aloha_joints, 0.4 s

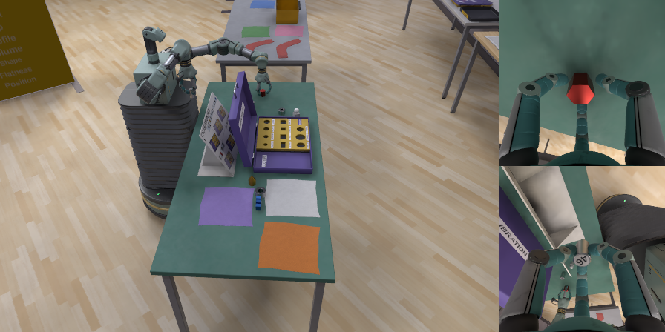R joints 152 59 -104 117 -99 139 58, 300 -300 340, 5 0 -100, -65 76 -3, 20, tips 0 -18 146, 16 9 147, -15 9 146. L joints 97 22 -111 53 -102 95 -121, 649 226 29, 0 0 -100, -50 -87 0, 49, tips 0 33 147, 28 -16 147, -28 -16 147. Torso joints 253. Base. Camera 764 -2053 1354, -8 75 -66, 100 7 -4
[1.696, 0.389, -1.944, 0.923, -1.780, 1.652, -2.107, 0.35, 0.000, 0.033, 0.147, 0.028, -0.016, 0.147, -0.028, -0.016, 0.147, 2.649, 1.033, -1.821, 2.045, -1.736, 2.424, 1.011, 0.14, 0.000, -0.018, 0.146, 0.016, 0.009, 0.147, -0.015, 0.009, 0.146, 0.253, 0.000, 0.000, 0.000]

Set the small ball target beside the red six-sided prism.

[1.792, 0.395, -1.953, 0.953, -1.764, 1.739, -2.142, 0.29, 0.000, 0.031, 0.147, 0.026, -0.015, 0.147, -0.027, -0.016, 0.147, 2.651, 1.032, -1.821, 2.044, -1.736, 2.426, 1.010, 0.04, 0.001, -0.005, 0.141, -0.002, -0.003, 0.136, -0.001, 0.002, 0.138, 0.253, 0.000, 0.000, 0.000]
